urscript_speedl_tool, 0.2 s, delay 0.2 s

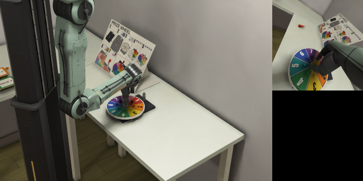R -56 1289 1804, 0 100 0, -14 0 99, 9, tips 20 36 148, 21 76 150, 8 52 80, -13 49 72. Base. Camera 1367, 0 56 83, 100 0 0

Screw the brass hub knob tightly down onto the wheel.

speedl(in_tool([0.001, 0.003, -0.004, 0.01, 0.01, 0.98]), a=5)
rq_move(255)
set_thumb([0.000, 0.000, 0.000])
set_index([0.000, 0.000, 0.000])
set_middle([0.000, 0.000, 0.000])
set_ring([0.000, 0.001, -0.005])
set_base([0.000, 0.000, 0.00])
